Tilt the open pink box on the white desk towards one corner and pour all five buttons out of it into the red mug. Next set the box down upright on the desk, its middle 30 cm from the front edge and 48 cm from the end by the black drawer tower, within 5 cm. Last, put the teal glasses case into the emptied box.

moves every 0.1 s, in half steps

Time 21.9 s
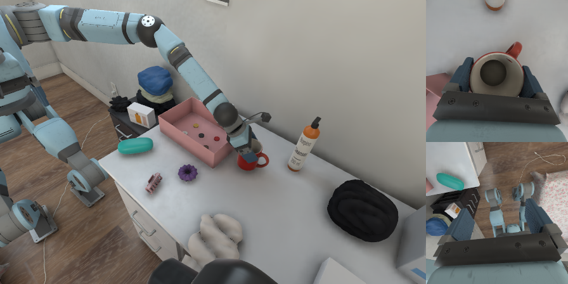C545 R398582345500600500436500423094e324549278 L544644382561579492487500401078e450572452

L501508508
L500506500
hold
hold
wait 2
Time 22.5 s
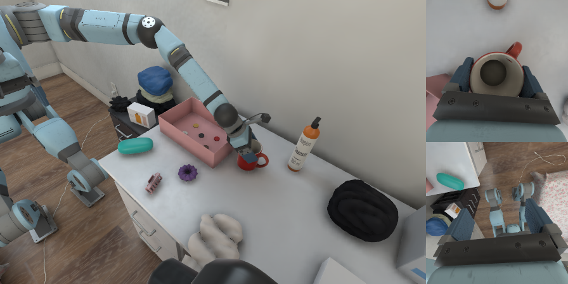C545 R398582345500600500436500423094e324549278 L544645382561579492487500401078e450573452

L499500502
L497502500
L498502499
L501502498500500500516
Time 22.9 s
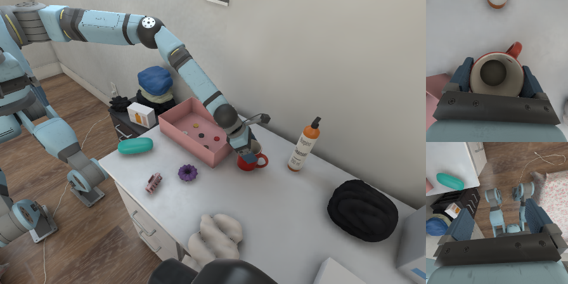C545 R398582345500600500436500423094e324549278 L544646382561579492487500401078e450573452

L500500500
hold
hold
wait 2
L497490500
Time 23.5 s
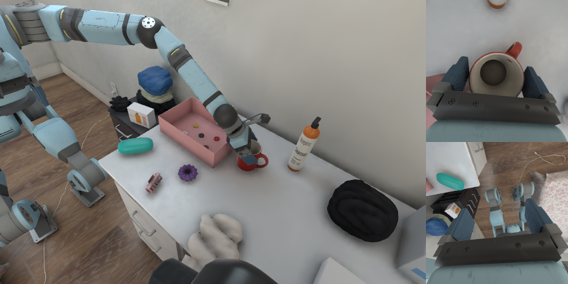C545 R397582345500600500436500423094e324549278 L544646382561579492487500401094e450573452

L494476500
L492456501
L486440501e500460521
L480428499e499450523
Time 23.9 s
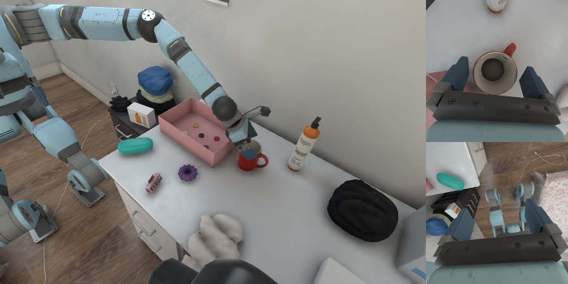C545 R398582345500600500436500423094e324549278 L542637382561579492487500401094e451568456

L471428491e496452523
L448458466502502501500e498466506
L427492440502506504500e498482490
L416512426502512510500e498490477
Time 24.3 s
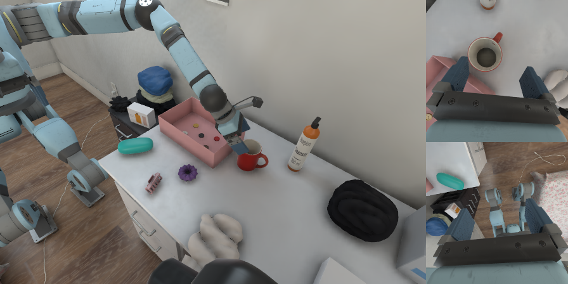C545 R397582345500600500436500423094e324549278 L531627375560580491485500401094e450560458

L413520423505518515460e498496469
L410522420506524518460e499500462
L412522422507526519460e497504461
L412520422506524521460e497508458
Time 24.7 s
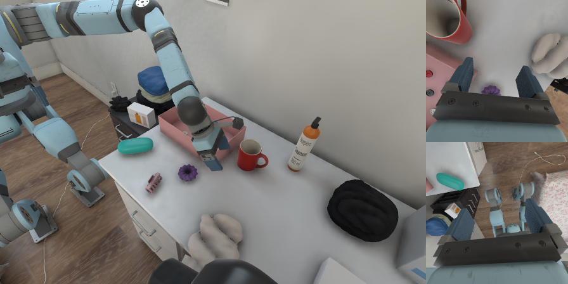C545 R397582345500600500436500423094e324549278 L512631358548587486469502405068e449559450

L412522422506524521460e495510454
L418530424506522518460e493514447
L423540424505520515460
L441560428504514511472
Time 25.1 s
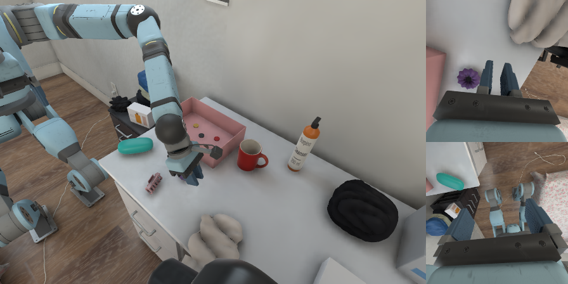C545 R397582345500600500436500423094e324549278 L493638341533593484453501412010e448563439

L461576432500508506500
L483584440e482554429
L502580446e476556429
L517556456e477550438
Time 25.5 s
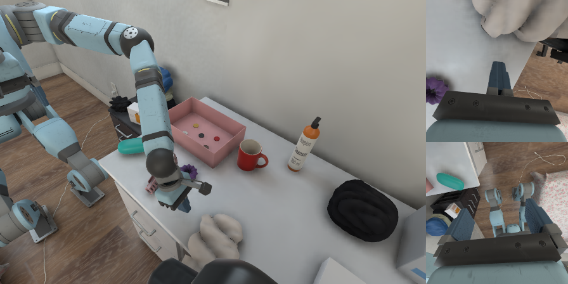C545 R397582345500600500436500423094e324549278 L488656327529594483450500413000e444575423

L526528464
L528506471
L522504477
L524500481
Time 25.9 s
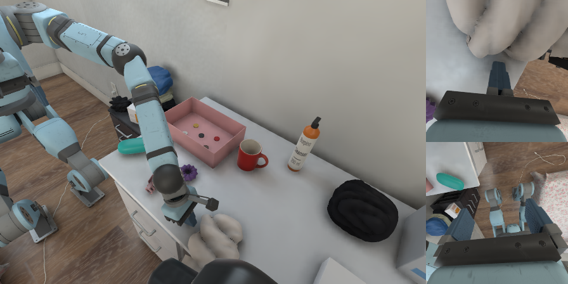C545 R397582345500600500436500423094e324549278 L493659321529594483450500413000e439582414

L520500483
L516498487
L509500492
hold
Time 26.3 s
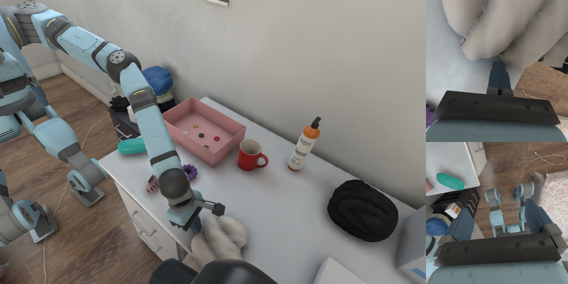C545 R397582345500600500436500423094e324549278 L497659318530594483450500413000e436586409

L501500498
hold
hold
L494496510
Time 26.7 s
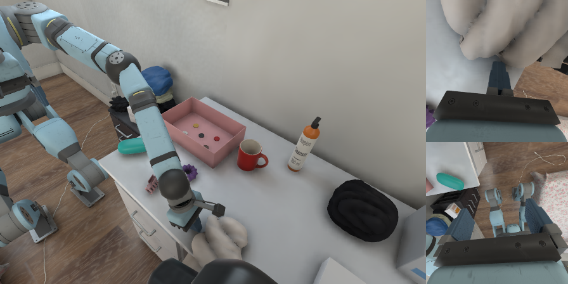C545 R397582345500600500436500423094e324549278 L497659317530594483450500413000e436586408

L486490525
L491482550498494499500
L503480571500486497500e535450572
L529484580498474493500
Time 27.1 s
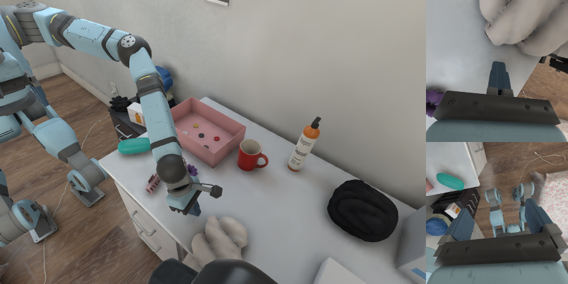C545 R397582345500600500436500423094e324549278 L496656330533593484457500410000e443578421

L554490575496462489500
L574502555495460488500
L582510528496468489500
L572518493498482493500
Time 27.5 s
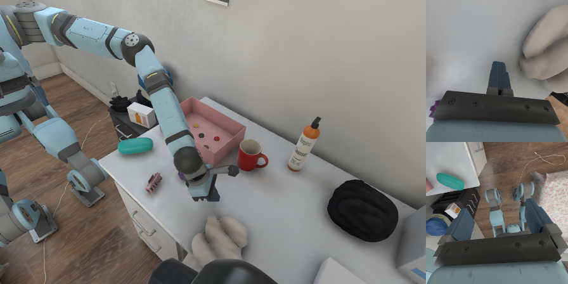C545 R397582345500600500436500423094e324549278 L512656339544589491481500402000e444578425

L553518469
L518514463501498498500
L495506469
L485500474e487500475
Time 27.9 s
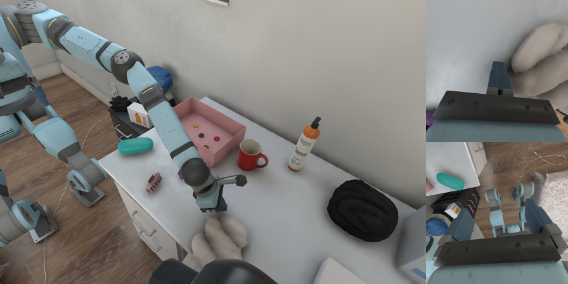C545 R397582345500600500436500423094e324549278 L516659333545589493483500401000e438587412

L484500479e492496482
R500500500 L489500482e492498488
L493502489
hold
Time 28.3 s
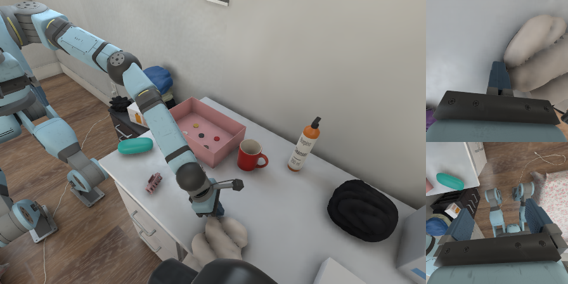C545 R397582345500600500436500423094e324549278 L513659329545589492483500401000e436586409

hold
hold
L500500497
L500500494
L498500496
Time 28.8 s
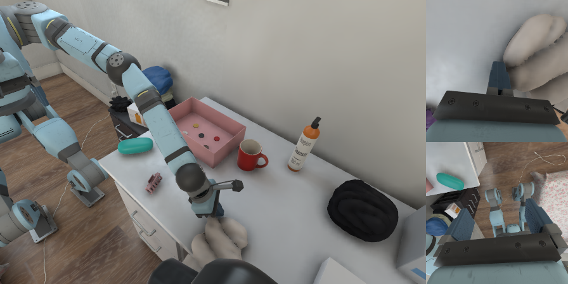C545 R397582345500600500436500423094e324549278 L513659329545589492483500401000e436587408

hold
L500496506
L501488511
L497470521
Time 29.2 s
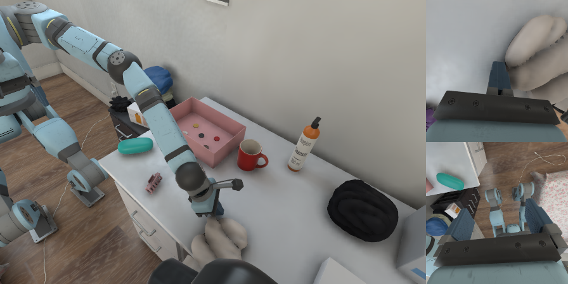C545 R397582345500600500436500423094e324549278 L513658330545589492483500401000e437585410

L491448529
L483416538499500502500
L474396546500496503500e530404581
L466394561498486506500e526404583
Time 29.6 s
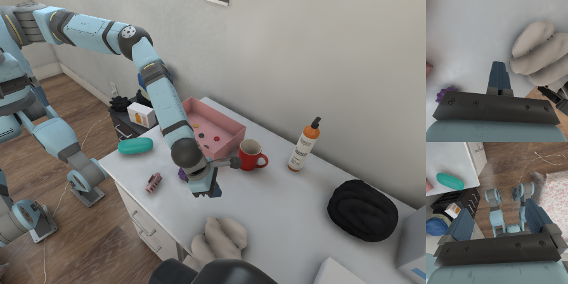C545 R398582345500600500436500423094e324549278 L510641338545589492484500401000e444569425

L460408577497476513540e520420594
L458438601496466517500e518444608
L455466617493458520500e513460620
L454488624492456522500e509474618
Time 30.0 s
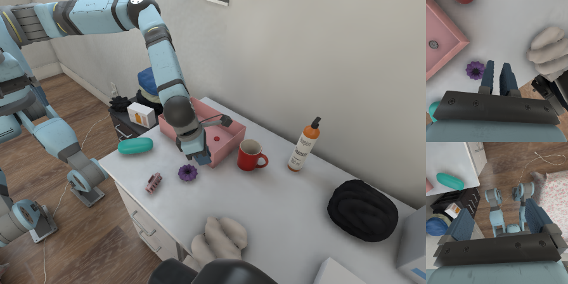C545 R397582345500600500436500423094e324549278 L501627359536593498508495400025e448555449

L456500625495456522500e503488616
L456506625495456522500e498498616
L456508625493454523500e490502623
L454508627493454523500e484508620
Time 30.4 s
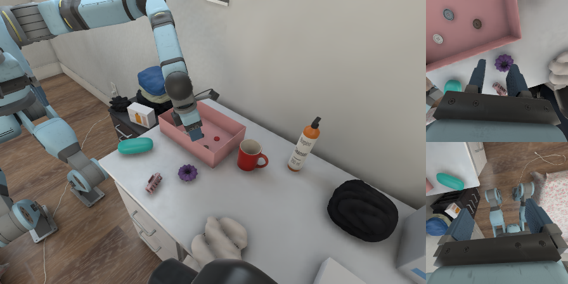C545 R397582345500600500436500423094e324549278 L491627386521598502541493409040e448554475

L454506627495456522500e475512624
L454506627495456522500e468520623
L456506625493458520500e459524625
L456508625496468517500
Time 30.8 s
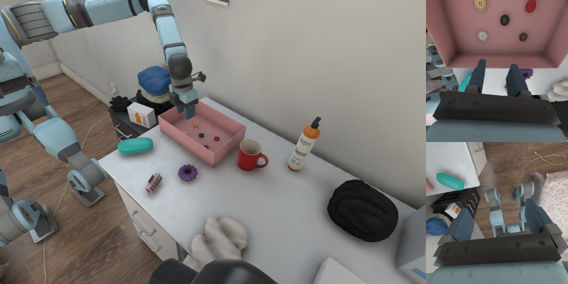C545 R397582345500600500436500423094e324549278 L481628413506600501569497428040e441558502

L455512623498478511500e444550618
L459520612499488507500e440552607
L464528601
L473526572502498501500
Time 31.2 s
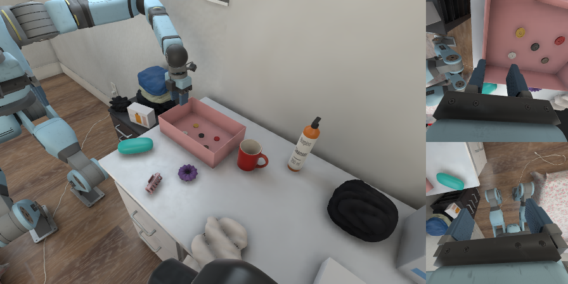C545 R397582345500600500436500423094e324549278 L472632438500600499576500435040e428568526

L482518543
L492510519
hold
hold
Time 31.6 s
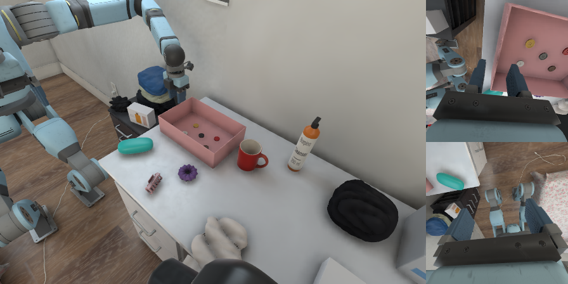C545 R397582345500600500436500423094e324549278 L470635444500600500577500436040e424570531

hold
hold
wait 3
L501514498
L501532498
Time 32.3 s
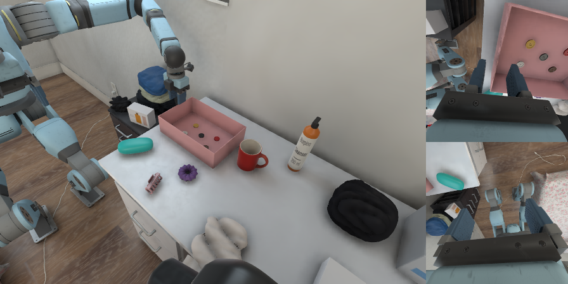C545 R397582345500600500436500423094e324549278 L470637443500600500577500436040e425570530

L500556500
L499574502
L500566500
L500548500
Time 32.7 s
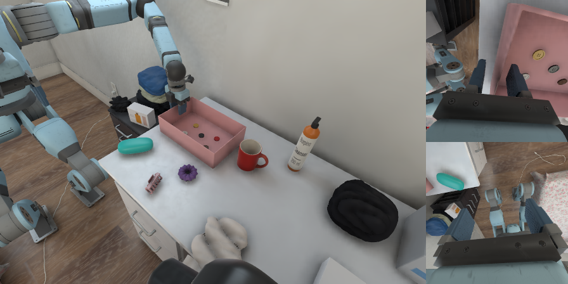C545 R398582345500600500436500423094e324549278 L470651443500600500577500436040e427571528

L500530500
L500518500
hold
hold
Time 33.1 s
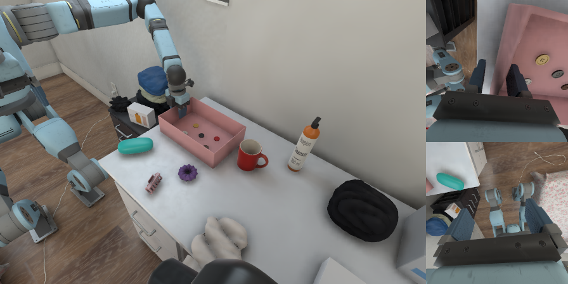C545 R397582345500600500436500423094e324549278 L470654443500600500577500436040e428572527

L500500500500500500460
hold
hold
hold
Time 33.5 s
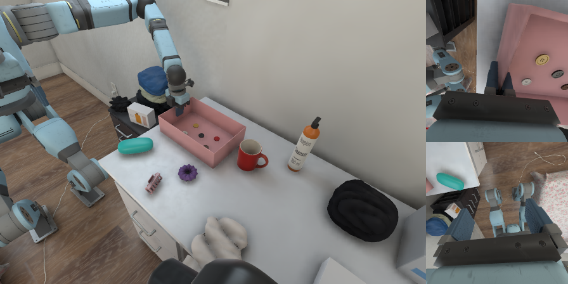C545 R397582345500600500436500423094e324549278 L470654443500600500577500436003e428572527

hold
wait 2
L499498502500500500500
hold
hold
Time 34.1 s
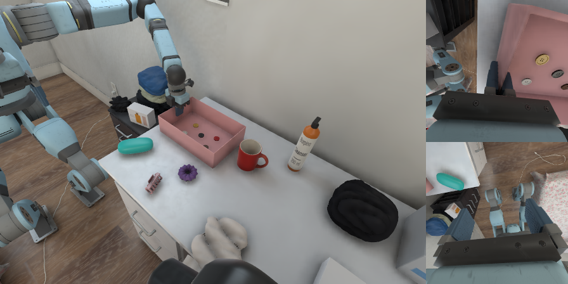C545 R397582345500600500436500423094e324549278 L470654444500600500577500436003e428572527

hold
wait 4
L500488500
L501472498
L511450496499502489500
